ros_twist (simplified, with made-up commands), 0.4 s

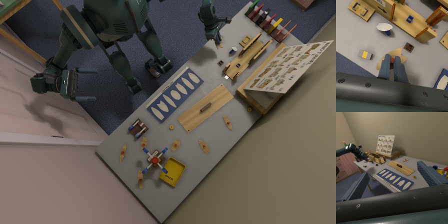R 293 -305 1068, 57 81 -11, 82 -57 7, 110. L 380 372 846, 44 26 -86, 50 -86 0, 10. Base. Camera 692 -206 1827, -16 11 -98, 60 80 -1

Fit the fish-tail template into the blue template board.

right_twist: {linear: {x: 0.000, y: 0.000, z: 0.000}, angular: {x: 0.00, y: 0.00, z: 0.00}}
right_gripper: {position: 0.110}
left_twist: {linear: {x: -0.022, y: 0.017, z: 0.097}, angular: {x: 0.00, y: 0.01, z: -0.91}}
left_gripper: {position: 0.000}
cmd_vel: {linear: {x: 0.000, y: 0.000}, angular: {z: 0.000}}
